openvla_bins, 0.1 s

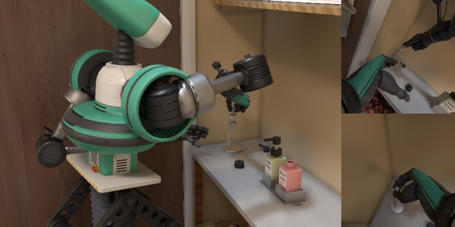R 250 -19 1716, -15 62 77, 96 -10 27, 5, tips 15 36 124, 24 54 125, 7 58 125, -10 41 61, -21 40 55. L 116 90 1608, 93 34 -17, -30 41 -86, 96, tips 15 12 123, 21 -106 124, 4 -106 125, -13 -107 122, -28 -104 102. Base. Camera 652, -3 -96 -28

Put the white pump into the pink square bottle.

128 113 123 128 128 128 0 128 128 128 128 128 128 128 128 128 128 128 128 128 128 128 128 128 128 128 128 128 255 128 128 128 128 128 128 128 128 128 128 128 128 128 128 128 128 128 128
